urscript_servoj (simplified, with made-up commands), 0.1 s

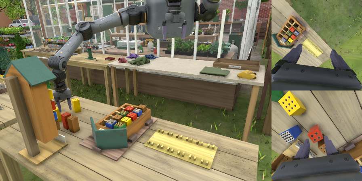R joints 47 75 -81 54 -56 10 48, 331 -705 135, 0 1 -100, -41 91 0, 48. L joints 143 4 -109 117 -50 40 -152, 318 -40 527, 0 0 -100, 0 100 0, 94. Torso joints 735. Base. Camera 1383 -300 657, -93 3 -38, 5 100 -5
right: servoj([0.8133, 1.3055, -1.4156, 0.9482, -0.9825, 0.1782, 0.8296])
right: rq_move(124)
left: servoj([2.5006, 0.0741, -1.9107, 2.0441, -0.8703, 0.7025, -2.6462])
left: rq_move(0)
set_torso([0.735])
set_base([0.000, 0.000, 0.0000])

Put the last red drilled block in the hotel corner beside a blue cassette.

right: servoj([0.8155, 1.2979, -1.4171, 0.9289, -0.9824, 0.1783, 0.8226])
